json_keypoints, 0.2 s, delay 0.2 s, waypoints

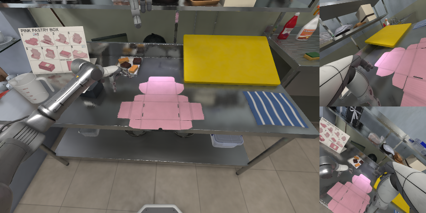R 559 61 1359, 0 0 -100, 100 0 0, 104, tips 9 -10 133, 25 112 135, 7 113 135, -11 113 131. L 763 216 956, 14 -23 -96, -79 57 -25, 104, tips 9 10 133, 26 -112 135, 6 -113 135, -11 -43 71. Base. Head 0 49. Camera 136 1 1477, 66 0 -75, 0 -100 0
{"right": {"points": [559.2, 60.8, 1479.3, 497.1, 60.5, 1359.5, 620.8, 60.5, 1359.2], "thumb": [8.8, -10.0, 133.1], "index": [24.9, 112.3, 134.9], "middle": [6.5, 112.7, 135.3], "ring": [-11.4, 113.1, 131.3]}, "left": {"points": [746.9, 243.4, 1071.6, 714.6, 251.0, 940.7, 812.0, 181.1, 971.1], "thumb": [8.7, 10.1, 133.0], "index": [25.9, -112.5, 134.9], "middle": [6.5, -112.6, 135.3], "ring": [-11.0, -43.2, 71.4]}, "base": [0.0, 0.0, 0.000], "head": [0.001, 0.850]}

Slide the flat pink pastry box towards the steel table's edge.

{"right": {"points": [558.0, 61.7, 1479.5, 496.1, 61.6, 1359.5, 619.8, 61.7, 1359.4]}, "left": {"points": [748.0, 158.2, 1050.6, 729.2, 176.1, 918.1, 813.9, 92.9, 952.6], "thumb": [8.8, 9.9, 133.1], "ring": [-11.1, -43.8, 71.1]}, "base": [-0.4, 0.0, 0.001], "head": [0.004, 0.850]}
